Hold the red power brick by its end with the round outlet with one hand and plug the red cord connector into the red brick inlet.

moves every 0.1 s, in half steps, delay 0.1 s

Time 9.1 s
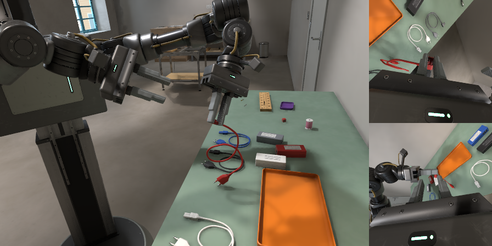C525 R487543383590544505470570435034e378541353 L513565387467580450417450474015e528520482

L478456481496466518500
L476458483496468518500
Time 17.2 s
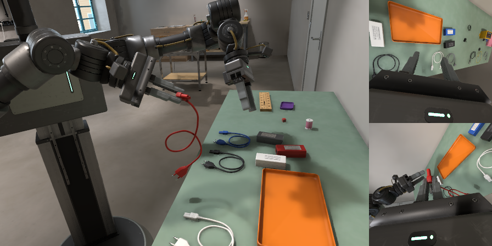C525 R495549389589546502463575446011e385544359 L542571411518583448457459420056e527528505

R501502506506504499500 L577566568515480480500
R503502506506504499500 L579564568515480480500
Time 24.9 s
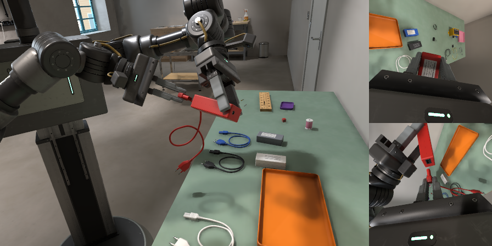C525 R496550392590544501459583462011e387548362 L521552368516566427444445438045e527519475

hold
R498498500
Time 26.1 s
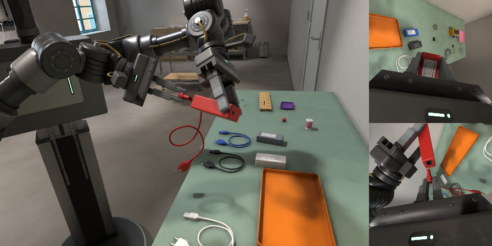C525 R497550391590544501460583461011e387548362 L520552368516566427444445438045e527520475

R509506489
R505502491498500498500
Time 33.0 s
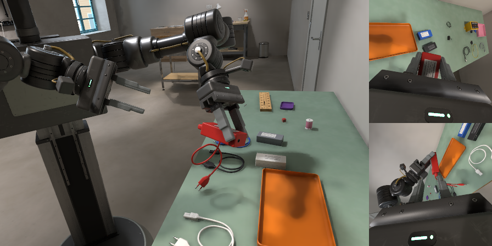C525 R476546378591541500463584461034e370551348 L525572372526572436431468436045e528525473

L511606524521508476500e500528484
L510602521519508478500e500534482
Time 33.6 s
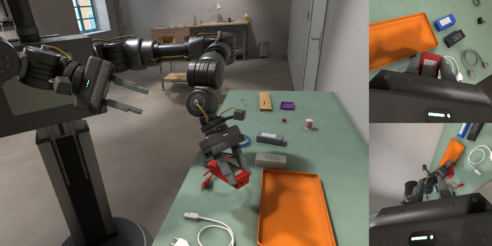C525 R475546378591541501463584461034e369550348 L528605378537576447421496439045e528537469

L503590508502502496500e498544500
L501574506e496536500
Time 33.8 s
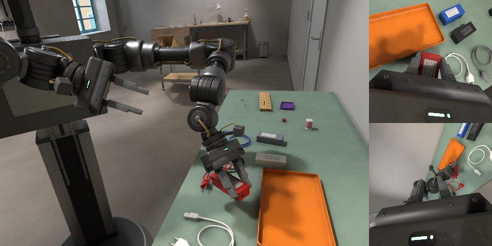C525 R476546378591541501462584461034e369551348 L529613379539576448421499439045e528542469

L498558504
L498542502
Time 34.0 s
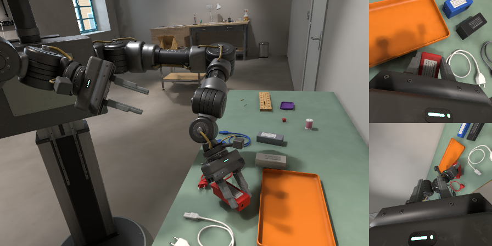C525 R476546378591541501462584461034e369551348 L529624380539576449421500439045e527546469

L498528500
L500512500
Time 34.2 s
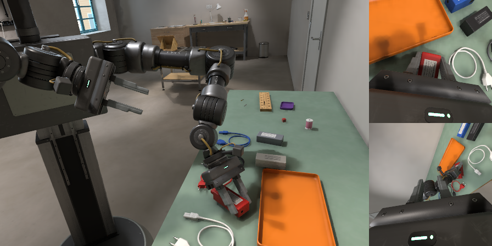C525 R476546378591541501462584461034e369551348 L529629380539576449421500439045e527549468

L498502500
hold
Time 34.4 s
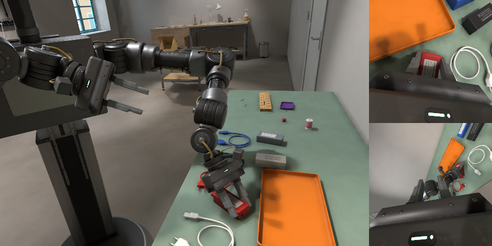C525 R476546378591541501462584461034e369551348 L529631380539576449420500439045e527550468

hold
hold
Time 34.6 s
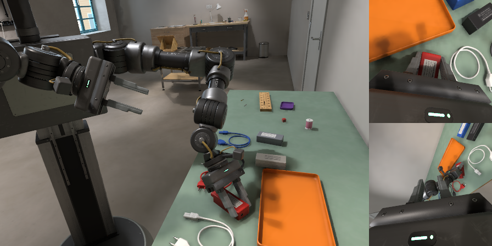C525 R475546378591541501463584461034e369551348 L529631380539576449420500439045e527550468

hold
hold
L500500500
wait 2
L500502498500500498511
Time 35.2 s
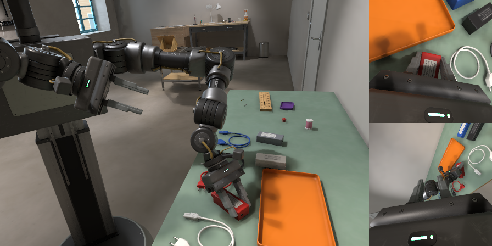C525 R475546378591541501462584461034e369551348 L529631380539576449420500439045e527550468

hold
hold
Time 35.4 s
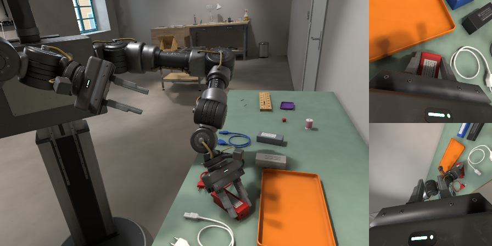C525 R475546378591541501462584461034e369551348 L529631379539576449420500439054e527550468

hold
L500494504
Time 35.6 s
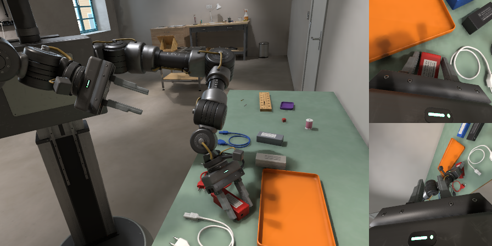C525 R476546378591541501462584461034e369551348 L529631379540576449420501439056e527550468

L495480507
L490460513
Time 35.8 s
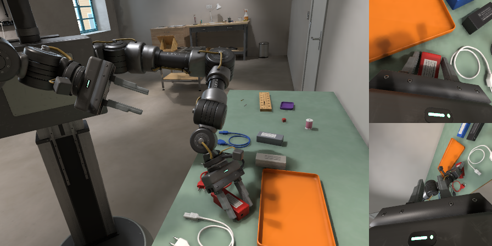C525 R476546378591541501462584461034e369551348 L529630380540576449420501439056e527550468

L484442518
L481428524
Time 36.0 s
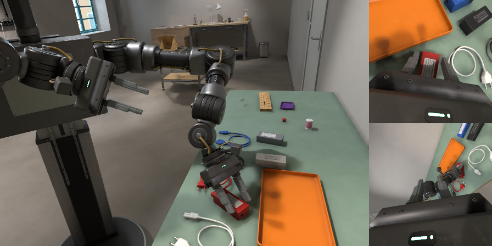C525 R476546378591541501462584461034e369551348 L528626381540576449420500439056e527548469

L481416526
L481414526
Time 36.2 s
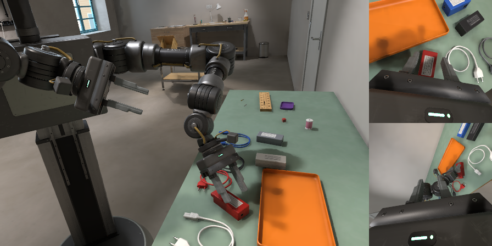C525 R476546378591541501463584461034e369551348 L526618384540576448420500440056e528545471

L483422524
L485436520e502460504
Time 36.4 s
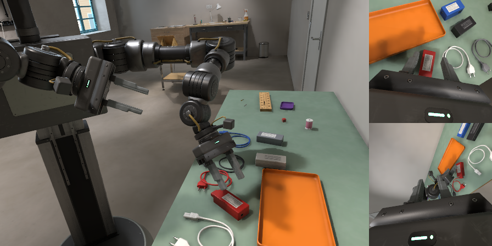C525 R475546378591541501463584461034e369551348 L524609386540576448420500440056e529540473

L488454515e498464502
L493468509
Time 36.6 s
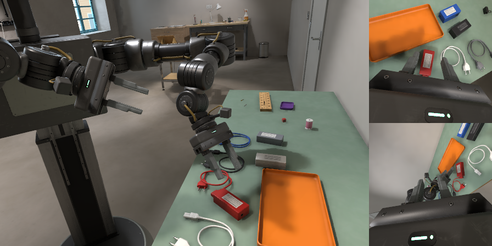C525 R475546378591541501463584461034e369551348 L523603388540576448420500440056e529537474

hold
hold
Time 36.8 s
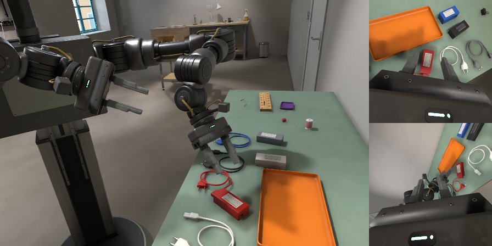C525 R475546378591541501463584461034e369551348 L522601389540576448420501439056e529534474

hold
hold
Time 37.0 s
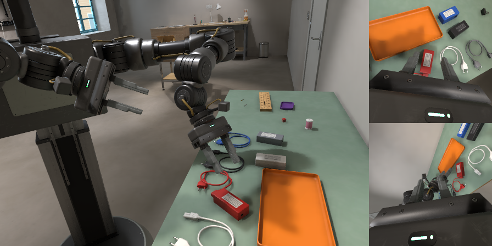C525 R475546378591541501462584461034e369551348 L522600389540576449420501439056e529533474

hold
hold
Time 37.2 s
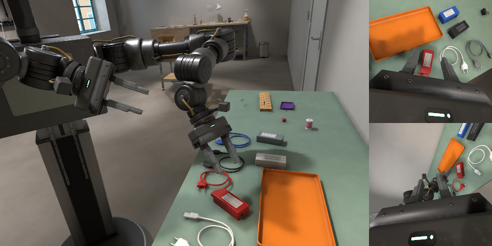C525 R476546378591541501462584461034e369551348 L522601389540576449420501439056e529533474

hold
hold
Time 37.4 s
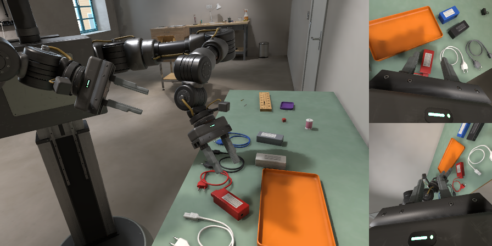C525 R475546378591541501463584461034e369551348 L522601389540576449420501439056e529533474

hold
hold
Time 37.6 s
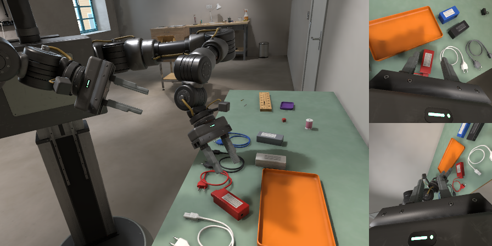C525 R475546378591541501462584461034e369551348 L522601389540576449420501439056e529533474

done
